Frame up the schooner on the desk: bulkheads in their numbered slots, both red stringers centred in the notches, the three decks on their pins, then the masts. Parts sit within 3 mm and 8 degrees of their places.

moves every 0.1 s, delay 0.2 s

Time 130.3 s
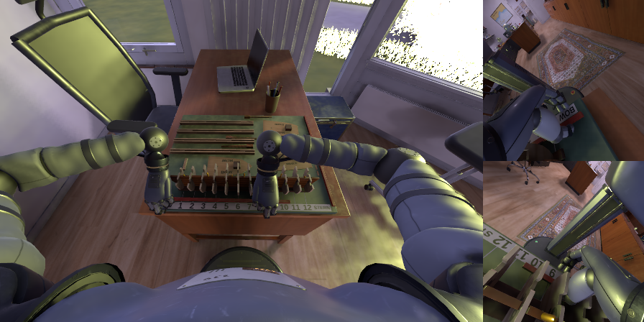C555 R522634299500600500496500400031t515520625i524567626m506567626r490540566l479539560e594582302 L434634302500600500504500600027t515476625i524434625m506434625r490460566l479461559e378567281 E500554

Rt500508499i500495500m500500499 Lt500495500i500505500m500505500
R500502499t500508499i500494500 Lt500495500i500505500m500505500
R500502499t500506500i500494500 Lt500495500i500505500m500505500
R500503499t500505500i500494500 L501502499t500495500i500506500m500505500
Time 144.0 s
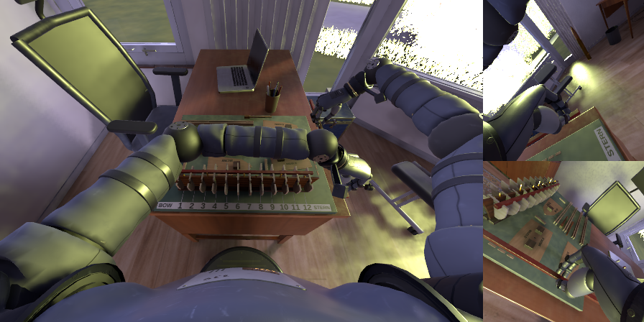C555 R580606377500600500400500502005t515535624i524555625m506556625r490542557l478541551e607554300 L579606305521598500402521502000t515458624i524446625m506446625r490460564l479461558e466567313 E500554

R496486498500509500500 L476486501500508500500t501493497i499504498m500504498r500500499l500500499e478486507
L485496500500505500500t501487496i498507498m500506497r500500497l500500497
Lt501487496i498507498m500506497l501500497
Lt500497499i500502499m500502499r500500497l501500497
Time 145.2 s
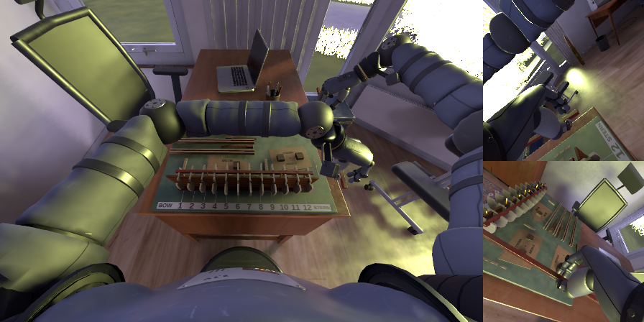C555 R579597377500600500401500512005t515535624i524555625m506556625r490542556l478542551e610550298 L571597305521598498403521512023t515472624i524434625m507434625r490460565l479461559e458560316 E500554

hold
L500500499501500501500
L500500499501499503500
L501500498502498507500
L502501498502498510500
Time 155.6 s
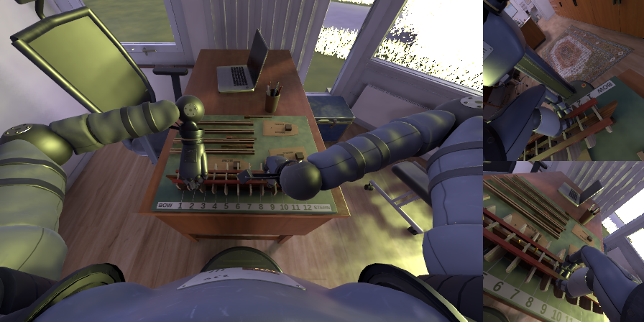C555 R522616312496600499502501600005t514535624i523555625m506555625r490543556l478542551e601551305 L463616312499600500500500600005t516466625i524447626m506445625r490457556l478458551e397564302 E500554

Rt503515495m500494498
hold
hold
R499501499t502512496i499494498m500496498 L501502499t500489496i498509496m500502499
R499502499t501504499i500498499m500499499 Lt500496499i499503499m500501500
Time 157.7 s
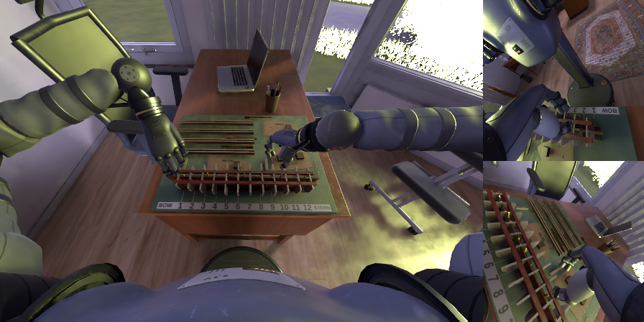C555 R529604327501600496439504579040t515519624i524574625m507574625r490540565l478539558e622541285 L449594313500600500440500580020t515471625i524436626m506436626r490459565l479460559e376554282 E500554

R510501521501471499500 L478492501500472500500
R510501520501471499500 L478492500501471500500
R511501518500471499500 L478492500501471500500
R511501519500471499500 L478492501500472500500
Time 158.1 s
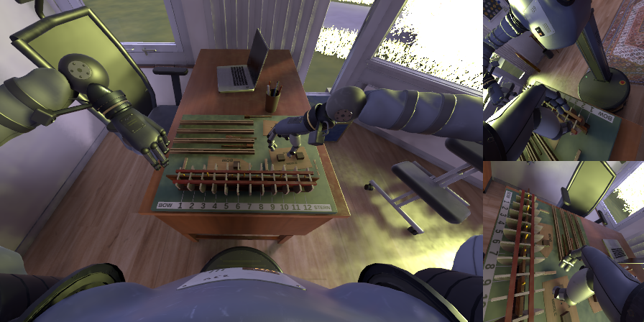C555 R534604336504600497412505547040t515519624i524574625m507574625r490540566l479539560e621542285 L439590314500600499412500548020t515471625i524436626m506436626r490460566l478461560e368552266 E500554

R510504519501471499500 L478492501500472500500
R510509518501473499500 L479492501500471500500
R508522513501479499500e483512518 L479491500500471500500
R505534508501487499500 L478491500501472500500
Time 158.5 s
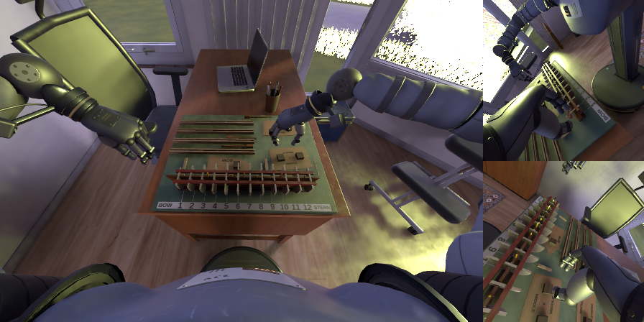C555 R539605346506600499400506502040t515519624i524574625m507574625r490540566l479539560e616547292 L428586314500600499400500501020t515471625i524436626m506436626r490460566l478461560e363551251 E500554

R502538503501493499500 L478492500501472500500
R501535500 L479493501500472500500
R501528499 L481493501500474500500
R501519499 L484494500500478500500
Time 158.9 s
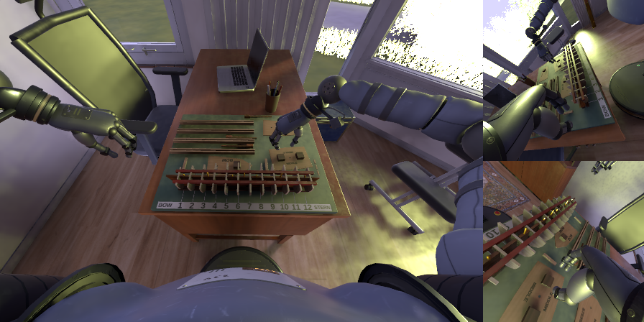C555 R540620349507600501401507489040t515519624i524574625m507574625r490540566l479539560e613554296 L419582315500600500409500459020t515471625i524436626m506436626r490460566l478461560e362550237 E500554

R500510499 L488495499500484500500
L492497499500490500500
hold
L500500499500499501500
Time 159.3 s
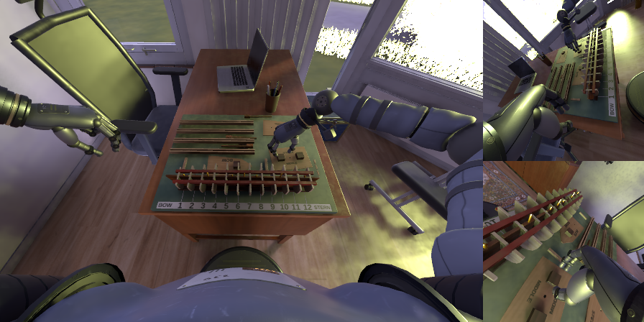C555 R540625349507600501401507489040t515519624i524574625m507574625r490540566l479539560e612556296 L413579316501600500421500438020t515471625i524436626m506436626r490460566l478461560e362550230 E500554

hold
hold
R501500498
L500501499
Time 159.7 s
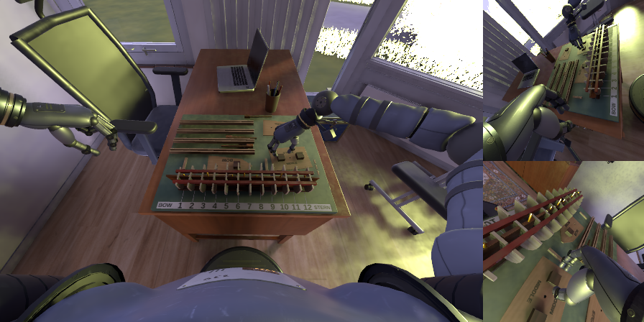C555 R540625349507600501401507489040t515519624i524574625m507574625r490540566l479539560e612556296 L413579316500600500423500437020t515471625i524436626m506436626r490460566l478461560e362550230 E500554

R501505499
R501515499
R501520498t500505500i500496500m500495500
R501518499e494508504
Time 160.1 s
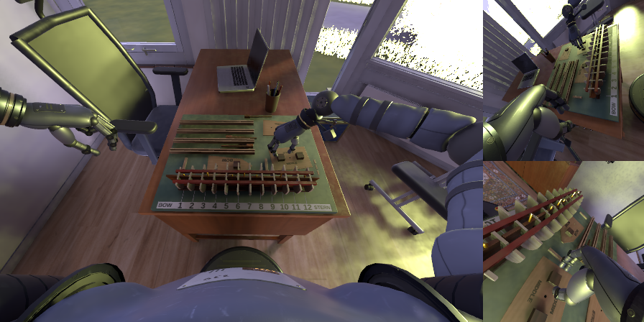C555 R541626349507600501401507489040t515519624i524574625m507574625r490540566l479539560e612558296 L413579316500600500423500437020t515471625i524436626m506436626r490460566l478461560e362550230 E500554

R501512499t500505500i500496500m500495500e495504503
Rt500504500i500496500m500495500
Rt500504500i500496500m500495500
Rt500504500i500496500m500495500
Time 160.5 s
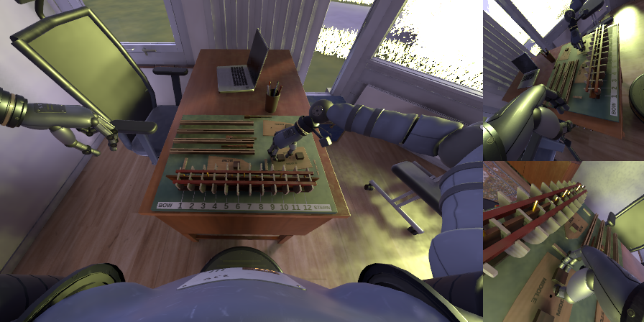C555 R541633349507600501401507489029t515525624i524569625m506568625r490540566l479539560e611560296 L413580316500600500423500437020t515471625i524436626m506436626r490460566l478461560e362550230 E500554

Rt500499500i500496500m500501500
Ri500496500m500501500
Rt500506499i500499500m500497499
Rt501514497i499497499m500493498r500501498l500501498
Rt501519495i499494498m499491497r500500497l500500497
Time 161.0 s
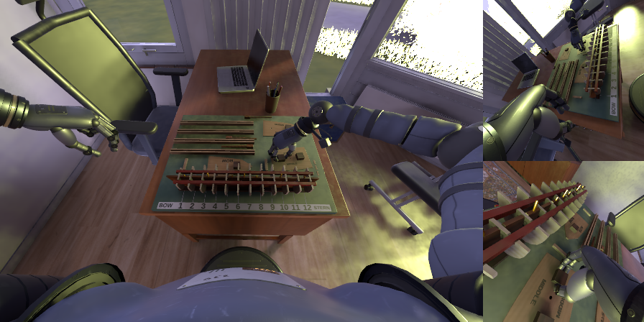C555 R541633349507600501401507489026t515525625i524566626m507566625r490540566l479539560e612560296 L413580316500600500423500437020t515471625i524436626m506436626r490460566l478461560e362550230 E500554

Rt502519495i499492498r500500497l501500497
Rm499491497r500500497l501500498
Rr500500497l501501498
Rr500500497l500500498
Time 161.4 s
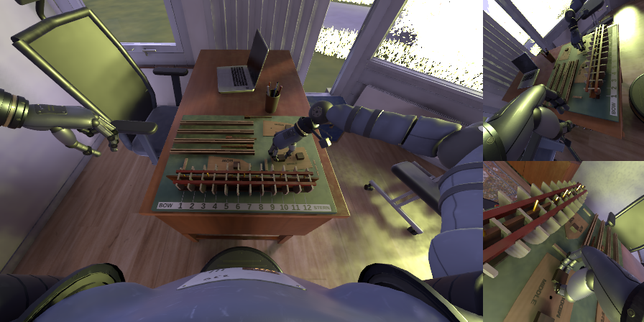C555 R541633349507600501401507489023t515527624i524565625m506565625r490540563l479539556e612560296 L413580316500600500423500437020t515471625i524436626m506436626r490460566l478461560e362550230 E500554

R501497499r500500497l500500498
R501488499
R500471499t501518495r500501497l500501498
R500454498e502481500
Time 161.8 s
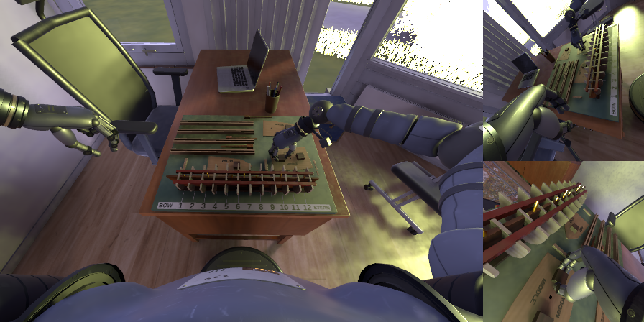C555 R541631349507600501401507489023t515527625i524566625m506565625r490540559l479540554e612559296 L413580316500600500423500437020t515471625i524436626m506436626r490460566l478461560e362550230 E500554

R495445496500501500500e501476501
R486446490r499501499l500501499e498477502
R473460481499502500500e494481505
R460480473500503500500e488487510
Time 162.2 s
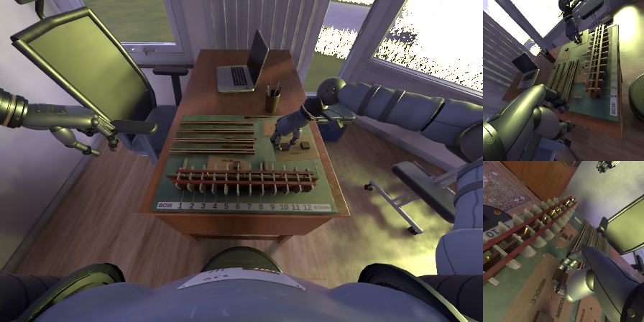C555 R537607346507600501401507491023t515527625i524566625m506565625r490541557l478541552e614549295 L413580316500600500423500437020t515471625i524436626m506436626r490460566l478461560e362550230 E500554

R452494468500503500500r500501499l500501499e483492514
R449499466500504500500e480491516
R449500466500504501500e476491518
R449500466500504501500
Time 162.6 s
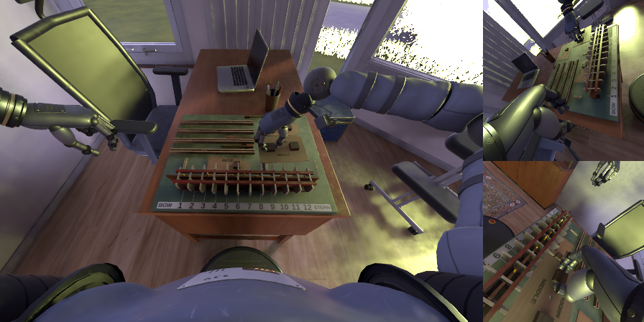C555 R519603335507600501400507495023t515527625i524566625m506565625r490542556l478542551e608543299 L413579316500600500423500437020t515471625i524436626m506436626r490460566l478461560e362550230 E500554

R453500468500504500500
R458501471500503500500
R468501477500503501500e474493513
R479501484e480496509
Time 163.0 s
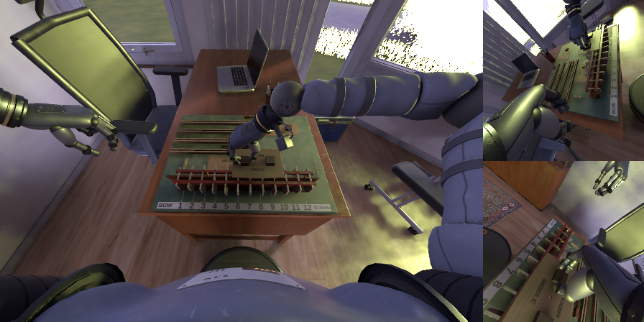C555 R498604321507600500400507500023t515527625i524566625m506565625r490542556l478542551e596538307 L413580316500600500423500437020t515471625i524436626m506436626r490460566l478461560e362550230 E500554

R489502491e490499505
R497505496
R501506499
R501505499
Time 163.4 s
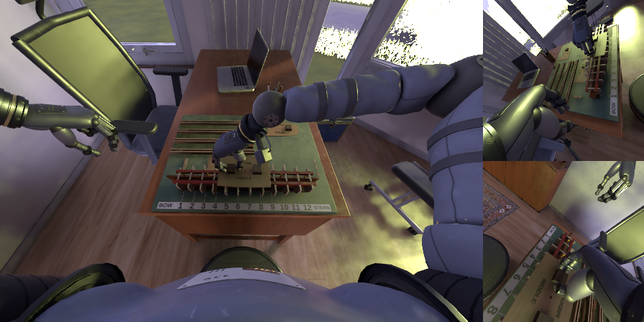C555 R492605317507600500400507502023t515527625i524566625m506565625r490542556l478542551e590536309 L413580316500600500423500437020t515471625i524436626m506436626r490460566l478461560e362550230 E500554

hold
hold
hold
R501501499
hold
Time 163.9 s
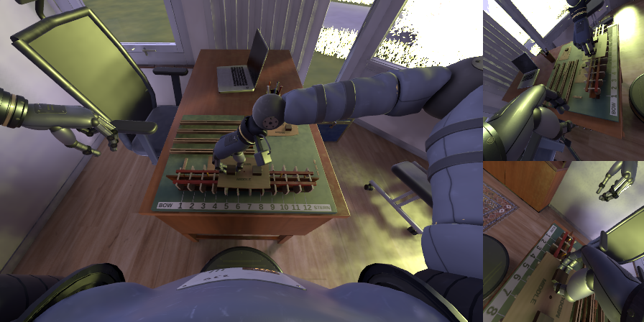C555 R492606317506600500400506502023t515527625i524566625m506565625r490542556l478542551e590537309 L413580316500600500423500437020t515471625i524436626m506436626r490460566l478461560e362550230 E500554

hold
hold
Rt500517495m500491497r500501500
hold
R501501499
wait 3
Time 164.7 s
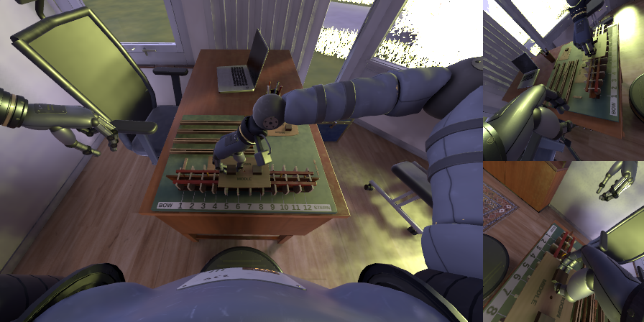C555 R492606317506600500400506502023t514527624i524565625m506566626r490543556l478542551e591537309 L413580316500600500423500437020t515471625i524436626m506436626r490460566l478461560e362550230 E500554

R501502498
R501504498501500500500
R501507498
R501508498
R500509498
R500510498
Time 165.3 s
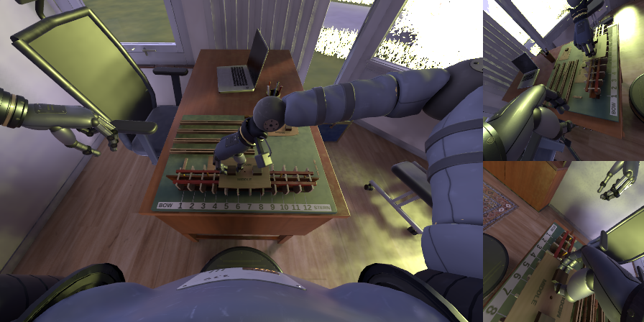C555 R493608317506600501400506502023t514527624i524565625m506566626r490543556l478542551e591539309 L413580316500600500423500437020t515471625i524436626m506436626r490460566l478461560e362550230 E500554

R501510499
R501507499
R500506499
R500505498
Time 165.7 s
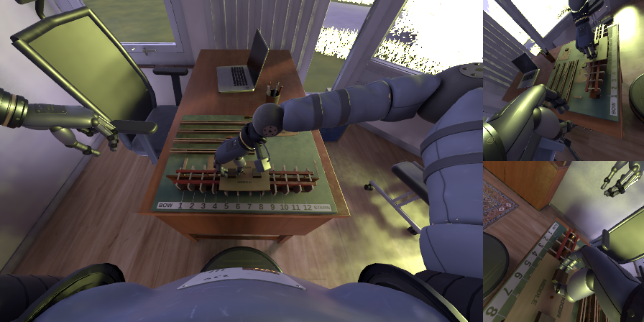C555 R493612317506600501400506502023t515528624i524566625m506566626r490543556l478542551e590541310 L413580316500600500423500437020t515471625i524436626m506436626r490460566l478461560e362550230 E500554

R501503498
hold
hold
hold
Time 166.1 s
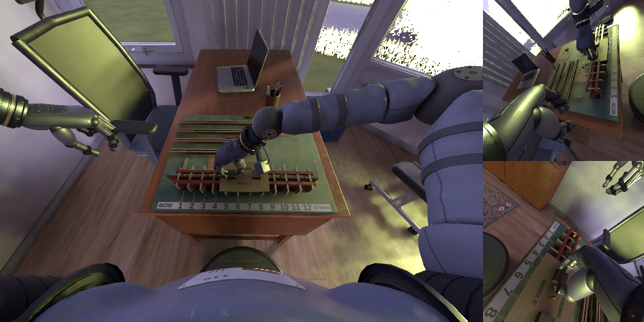C555 R493613317506600501400506502023t515528624i524566625m506566626r490543556l478542551e590541310 L413580316500600500423500437020t515471625i524436626m506436626r490460566l478461560e362550230 E500554

hold
R500501499t501508498i499496499m500495498
R500502499t499500500i500500501m500499500
Rt500499500i500502500m500502500
Rt500498500i500503500m500503500
Rt500497500i500505500m500504500
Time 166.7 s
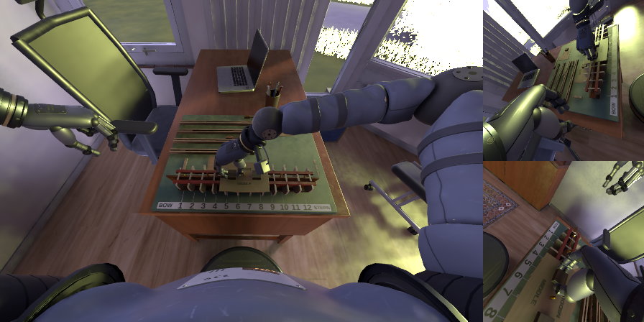C555 R492613317506600501400506502026t514525625i523566626m506567626r490543556l478542551e590541310 L413580316500600500423500437020t515471625i524436626m506436626r490460566l478461560e362550230 E500554

R501500499t500493500i500509500m500508500r500499502l500499501
R501491499t500495500i500509500m500508500r500497503l501498504
R503482501i500507500r500498506l500499503
R514480514502501501500i500501500m500501500r500499504l501498505
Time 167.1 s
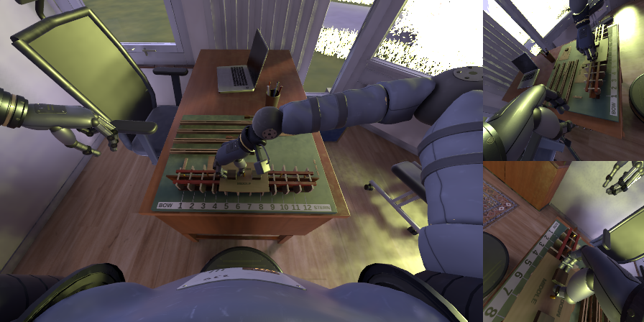C555 R493611317507600501400506502041t514520625i523575625m506575626r490541559l478541553e590541310 L413580316500600500423500437020t515471625i524436626m506436626r490460566l478461560e362550230 E500554

R527485530504501501500i500498500m500499500r500500503l500500503e524499488
R537493541505501501500r500500502l500500503e525506487
R541499545506501501500r500500502l500500502e524511487
R542501546506501501500r500500502e521512488
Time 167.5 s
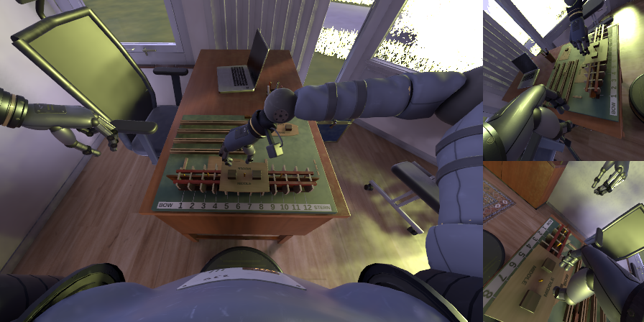C555 R502605329505600506400505503041t514519625i523575625m506575626r490540563l478540557e599539305 L413580316500600500423500437020t515471625i524436626m506436626r490460566l478461560e362550230 E500554

R541500546506501501500r500500502
R541501546506501500500r500500502l500500501
R542501546506501500500
R541501547507501501500
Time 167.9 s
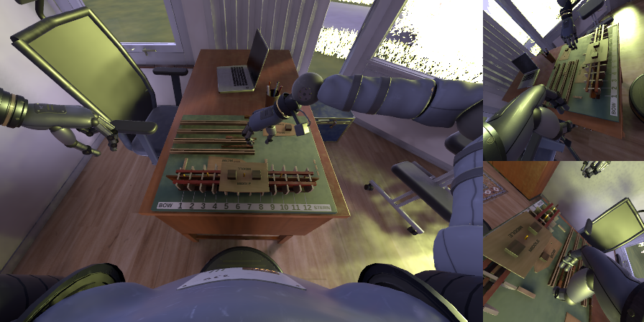C555 R520605350504599514400503505040t514519625i523574625m506575626r490540565l478540559e608544300 L413580316500600500423500437020t515471625i524436626m506436626r490460566l478461560e362550230 E500554

R541501547507501501500l501499501e500512501
R541501546506501500500e496509504 Le500501507
R541501546507501500500e492510507
R540503545507501500500e487513511
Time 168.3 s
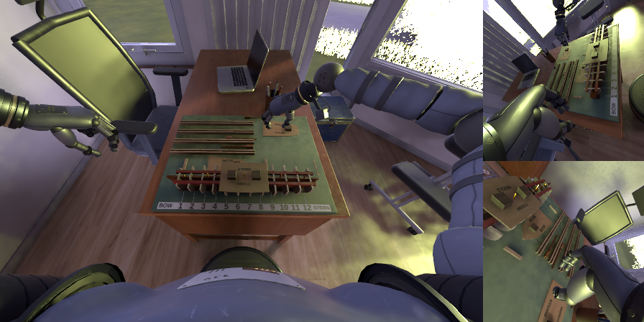C555 R540606374503597524400501507040t514519625i523574625m506575626r490540566l479539560e610549298 L413580316500600500423500437020t515471625i524436626m506436626r490460566l478461560e362549230 E500554

R538505543506501500500e483512513
R531517533505501500500
R520529522504501500500
R510535510
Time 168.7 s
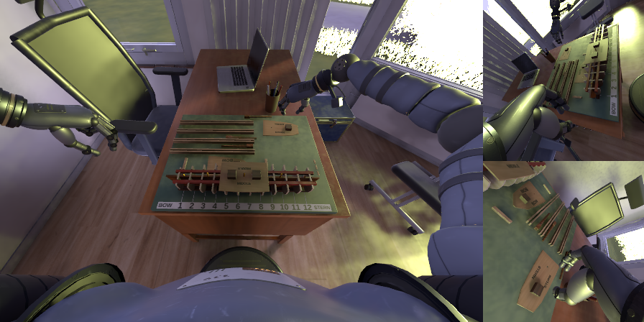C555 R554608390503595530400500508040t514519625i523574625m506575626r490540566l479539560e605553302 L413579316500600500423500437020t515471625i524436626m506436626r490460566l478461560e362550230 E500554

R504535502501500500500
R501528499
R500519498
R500510498
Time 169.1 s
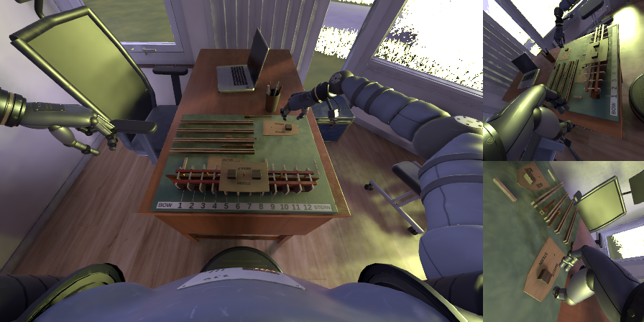C555 R556622393503595532400500509040t514519625i523574625m506575626r490540566l479539560e602562303 L413579316500600500423500437020t515471625i524436626m506436626r490460566l478461560e362550230 E500554

hold
hold
hold
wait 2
R500509498
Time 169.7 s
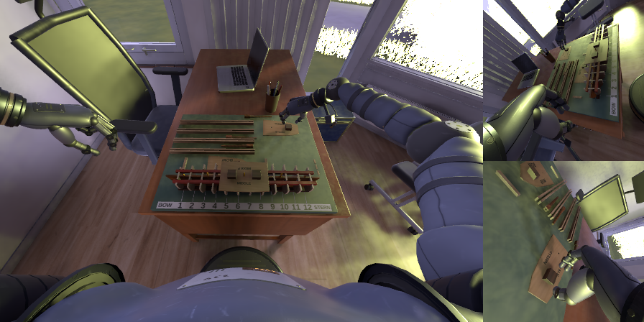C555 R556625393503595532400500509040t514519625i523574625m506575626r490540566l479539560e602563303 L413579316500600500423500437020t515471625i524436626m506436626r490460566l478461560e362550230 E500554

R499518498t501505500i500496500m500495500
R499520497t501506500i500495500m500494500e488509506
R499515498i500495500m500494500
R500508498t500505500i500495500m500494500
